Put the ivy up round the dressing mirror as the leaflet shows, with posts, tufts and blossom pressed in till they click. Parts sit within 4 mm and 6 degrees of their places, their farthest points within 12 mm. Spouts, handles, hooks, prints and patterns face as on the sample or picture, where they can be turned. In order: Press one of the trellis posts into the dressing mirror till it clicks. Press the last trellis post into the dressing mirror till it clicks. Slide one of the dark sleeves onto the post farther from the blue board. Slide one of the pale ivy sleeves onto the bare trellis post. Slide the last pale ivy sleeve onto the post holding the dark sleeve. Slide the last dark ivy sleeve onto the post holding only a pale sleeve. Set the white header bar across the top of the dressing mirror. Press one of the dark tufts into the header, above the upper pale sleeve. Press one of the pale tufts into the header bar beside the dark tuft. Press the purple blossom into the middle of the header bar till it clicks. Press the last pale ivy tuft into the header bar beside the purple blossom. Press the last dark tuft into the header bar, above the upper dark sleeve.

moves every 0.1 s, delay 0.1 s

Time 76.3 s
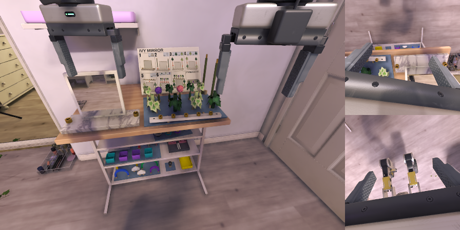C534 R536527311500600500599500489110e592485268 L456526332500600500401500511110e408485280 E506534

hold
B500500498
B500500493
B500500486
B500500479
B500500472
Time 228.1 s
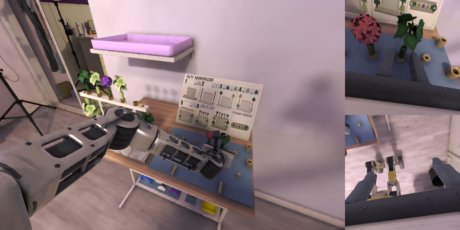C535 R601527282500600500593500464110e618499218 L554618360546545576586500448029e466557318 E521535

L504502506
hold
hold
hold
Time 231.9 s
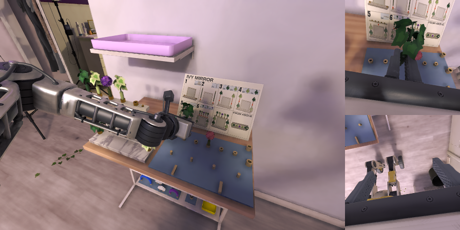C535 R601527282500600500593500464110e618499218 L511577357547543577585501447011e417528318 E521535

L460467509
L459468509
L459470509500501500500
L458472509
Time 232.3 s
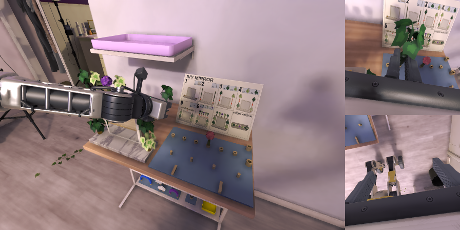C535 R601527282500600500593500464110e618499218 L493562361547543577585501447011e398524304 E521535

L458476507
L461484505
L466493503
L475501502
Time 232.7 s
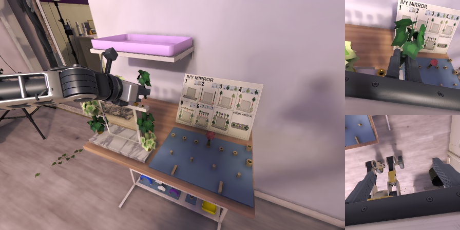C535 R601527282500600500593500464110e618499218 L475552364548543576584500446011e385528289 E521535

L484505501
L492505501
hold
hold
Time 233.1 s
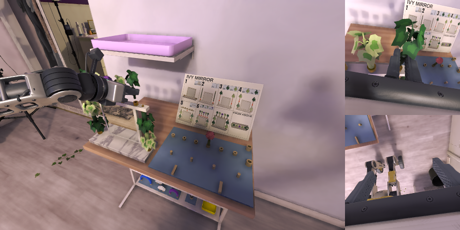C535 R601527282500600500593500464110e618499218 L467553364548543576584501446011e381532282 E521535

hold
L501503499
L501507499500501500500
L501508500
L500506501
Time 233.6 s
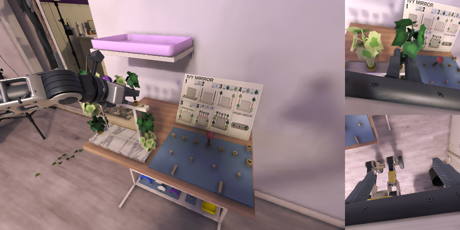C535 R601527282500600500593500464110e618499218 L468555364549543576584501446011e381532282 E521535

L500506500
L500507500
L500506500
L500507500
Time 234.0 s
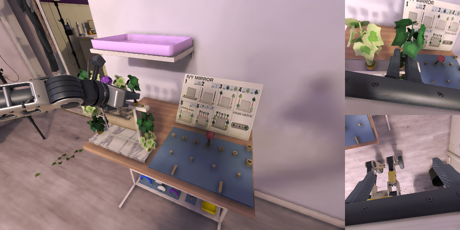C535 R601527282500600500593500464110e618499218 L468558364549543576584501446011e381533282 E521535

L499511500498500501500
L499515500496499502500
L498521500494499502500
L497525500493499503500
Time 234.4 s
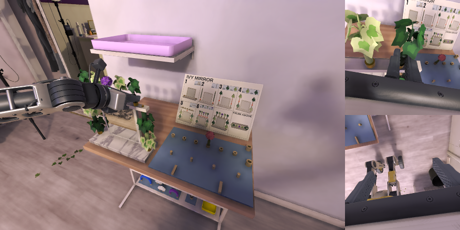C535 R601527282500600500593500464110e618499218 L468560365549543576584501446011e381533283 E521535

L497528500
L497529500492499503500
hold
L497528501
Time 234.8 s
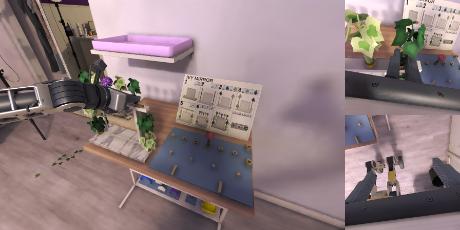C535 R601527282500600500593500464110e618499218 L467560365549543576584500446011e381533283 E521535

L498520500495499503500
L499512500497499502500
L499506500498500501500
L500502500499500501500
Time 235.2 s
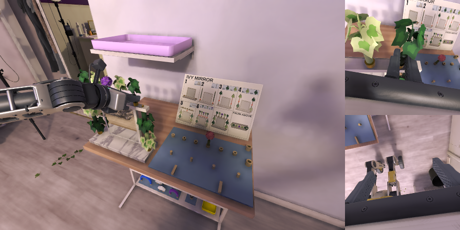C535 R601527282500600500593500464110e618499218 L468559365549543576584501446011e381533283 E521535

L500501500
hold
L500501500500500500500
hold
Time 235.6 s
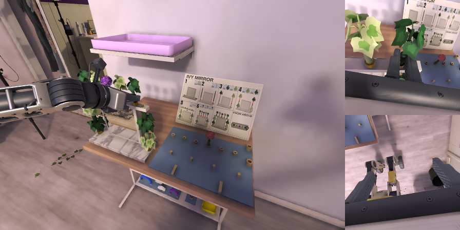C535 R601527282500600500593500464110e618499218 L468559364549543576584500446011e381533282 E521535

hold
L500501500500500500518
hold
hold
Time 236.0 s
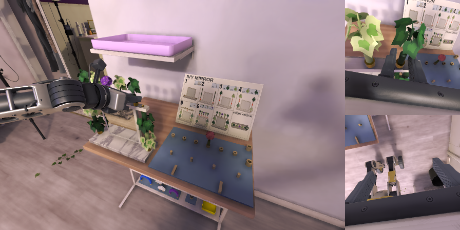C535 R601527282500600500593500464110e618499218 L468560364549543576584500446029e381533282 E521535

hold
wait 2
L494498491
L488495481
L483495475
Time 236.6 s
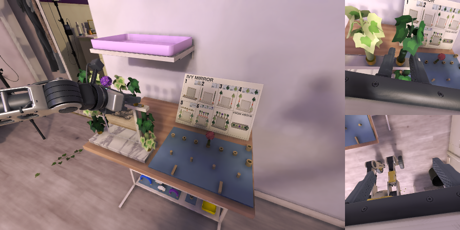C535 R601527282500600500593500464110e618499217 L466559361549543576584500446029e380534280 E521535

L482496473
L482497473e493521463
L484496475
L491498484
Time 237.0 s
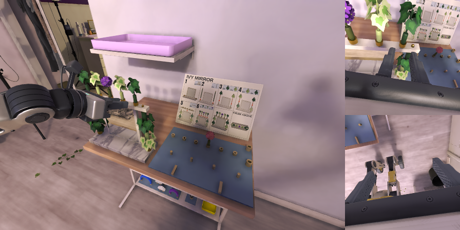C535 R601527282500600500593500464110e618499218 L458557350549543576584500446029e376542265 E521535

L497500495
hold
hold
hold
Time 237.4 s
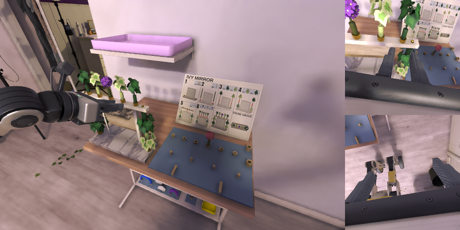C535 R601527282500600500593500464110e618499217 L457557347549543576584500446029e375544259 E521535

hold
hold
hold
hold
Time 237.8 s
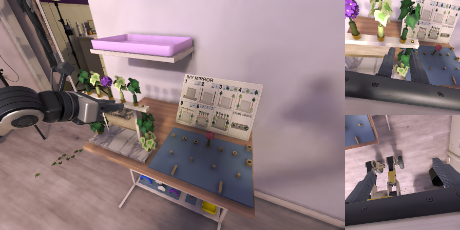C535 R601527282500600500593500464110e618499218 L457557347549543576584500446029e375544260 E521535

hold
hold
hold
hold
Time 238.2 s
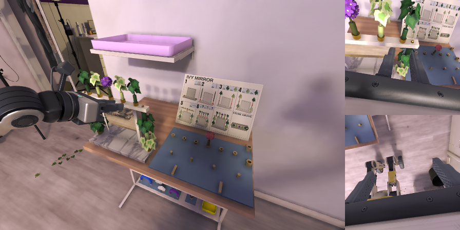C535 R601527282500600500593500464110e618499218 L457557347549543576584500446029e375544260 E521535

done
